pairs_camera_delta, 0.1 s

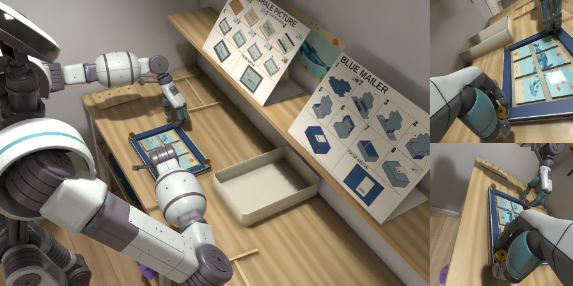R -205 139 1723, -3 73 68, -8 -68 73, 31, tips 21 33 153, 34 84 154, 9 84 154. L -179 -105 1984, -7 73 68, -79 -46 41, 32, tips 21 -32 153, 33 -84 155, 9 -84 154. Base. Camera 1342, 5 -73 -68

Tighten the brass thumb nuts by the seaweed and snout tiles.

R: position x=+1 y=-1 z=+0 rotation rx=+0.8 ry=-16.1 rz=-13.0 grip=-1 thumb thumb_x=+0 thumb_y=+0 thumb_z=+0 index index_x=+0 index_y=+1 index_z=+0 middle middle_x=+0 middle_y=+0 middle_z=+0 | L: position x=+0 y=+0 z=-1 rotation rx=+1.4 ry=-14.7 rz=-15.1 grip=+1 thumb thumb_x=+0 thumb_y=+0 thumb_z=+0 index index_x=+0 index_y=+0 index_z=+0 middle middle_x=+0 middle_y=+0 middle_z=+0 | base forward=+0 left=+0 turn_left=+0.0
